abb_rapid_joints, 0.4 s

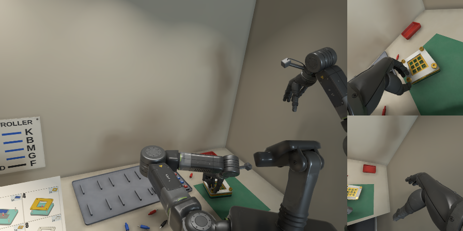R joints 148 8 -78 42 -94 106 -145, 545 -86 1293, 0 0 -100, 100 -1 0, 96, tips 15 -12 123, 21 106 124, 4 106 125, -13 107 122, -28 104 102. L joints 108 39 -92 121 59 -100 105, 498 150 860, 0 1 -100, -90 -43 -1, 22, tips 15 -29 125, 24 -65 126, 6 -66 125, -10 -40 66, -21 -39 60. Torso joints 162. Base. Camera -459 280 1599, 92 8 -39, 14 -99 10
T_ROB_R: MoveAbsJ [148.0,7.9,-77.6,41.9,-94.0,106.2,-145.3], vmax, fine, tool0;
T_ROB_R: g_MoveTo 96.0;
T_ROB_R: Set_thumb [14.9,-12.0,123.1];
T_ROB_R: Set_index [21.1,105.6,124.2];
T_ROB_R: Set_middle [3.9,106.3,125.3];
T_ROB_R: Set_ring [-12.5,106.7,121.6];
T_ROB_R: Set_little [-28.1,104.4,102.2];
T_ROB_L: MoveAbsJ [107.7,38.9,-92.5,120.9,59.2,-99.7,104.7], vmax, fine, tool0;
T_ROB_L: g_MoveTo 21.8;
T_ROB_L: Set_thumb [14.7,-28.6,124.7];
T_ROB_L: Set_index [23.7,-65.0,125.6];
T_ROB_L: Set_middle [6.5,-65.8,125.4];
T_ROB_L: Set_ring [-9.8,-40.3,65.9];
T_ROB_L: Set_little [-21.0,-39.3,59.8];
Set_torso [162.1];
Set_base [0.0,0.0,0.0];

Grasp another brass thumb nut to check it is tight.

T_ROB_L: MoveAbsJ [106.5,39.0,-93.3,121.4,57.2,-99.3,105.6], vmax, fine, tool0;
T_ROB_L: g_MoveTo 21.9;
T_ROB_L: Set_thumb [15.3,-29.1,124.4];
T_ROB_L: Set_index [23.6,-64.8,125.6];
T_ROB_L: Set_middle [6.3,-66.1,125.7];
T_ROB_L: Set_ring [-9.9,-40.1,65.2];
T_ROB_L: Set_little [-21.7,-39.4,59.4];
Set_base [0.1,0.0,0.0];
